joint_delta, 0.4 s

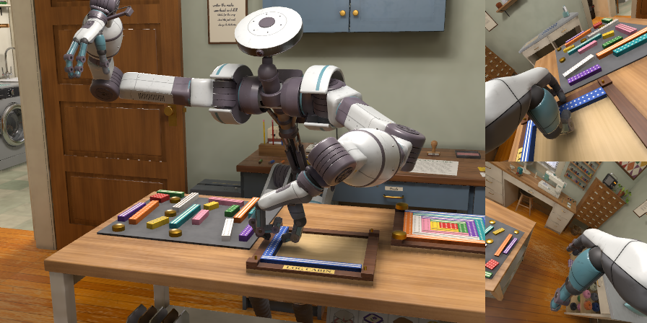R joints 130 70 -51 110 -96 103 -144, 632 -406 1258, 0 0 -100, 100 0 0, 119, tips 21 -14 152, 30 130 154, 6 130 155. L joints 107 47 -62 62 111 -81 -63, 867 350 885, -4 -9 -100, -26 96 -7, 12, tips 24 -35 134, 26 -80 136, 9 -54 86. Torso joints 332. Base. Camera 2043 883 1383, -86 -45 -23, -46 89 -1

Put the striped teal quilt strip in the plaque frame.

Rt500500500 L511502506515497491521499t500500500i500500500m500499507
